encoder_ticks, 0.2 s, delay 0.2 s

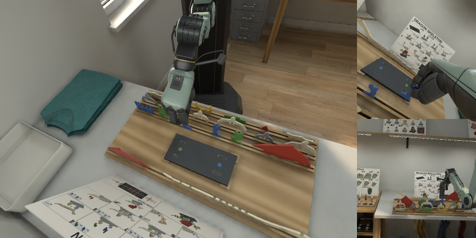R joints 4 6 113 -11 -80 15, 613 -59 145, 6 -3 -100, 93 -35 7, 0, tips 20 46 148, 31 65 150, 8 65 150, -13 49 71. Torso joints 720. Base. Camera 936 26 656, -52 -17 -84, -10 99 -14
2094,2118,3332,1921,1142,2217,0,20,46,148,31,65,150,8,65,150,-13,49,71,720,0,0,2048

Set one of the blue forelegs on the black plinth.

2008,2247,3166,1868,1151,2301,0,21,57,145,30,60,148,7,59,147,-13,51,67,720,0,0,2048
